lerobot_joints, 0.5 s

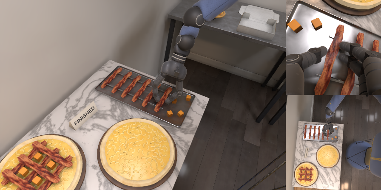R joints 78 50 -115 109 -36 2 117, 624 -156 32, -3 50 -86, 91 36 18, 26, tips 0 -25 176, 15 23 178, -15 23 178. Torso joints 916. Base. Camera 381 441 702, 35 -60 -72, -82 -56 6
{"j1.pos": 77.9, "j2.pos": 50.4, "j3.pos": -115.1, "j4.pos": 108.5, "j5.pos": -35.9, "j6.pos": 1.6, "j7.pos": 117.1, "grip.pos": 17, "thumb_x.pos": 0.0, "thumb_y.pos": -25.1, "thumb_z.pos": 176.2, "index_x.pos": 15.2, "index_y.pos": 23.2, "index_z.pos": 178.2, "middle_x.pos": -15.2, "middle_y.pos": 23.1, "middle_z.pos": 178.2, "t1.pos": 916.4, "forward.pos": 0.0, "left.pos": 0.0, "turn_left.pos": 0.0}

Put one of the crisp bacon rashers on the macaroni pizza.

{"j1.pos": 77.8, "j2.pos": 50.5, "j3.pos": -114.9, "j4.pos": 108.5, "j5.pos": -35.9, "j6.pos": 1.6, "j7.pos": 117.0, "grip.pos": 17, "thumb_x.pos": 0.0, "thumb_y.pos": -25.0, "thumb_z.pos": 177.2, "index_x.pos": 15.2, "index_y.pos": 23.5, "index_z.pos": 178.3, "middle_x.pos": -15.2, "middle_y.pos": 23.5, "middle_z.pos": 178.3, "t1.pos": 916.3, "forward.pos": 0.0, "left.pos": 0.0, "turn_left.pos": 0.0}
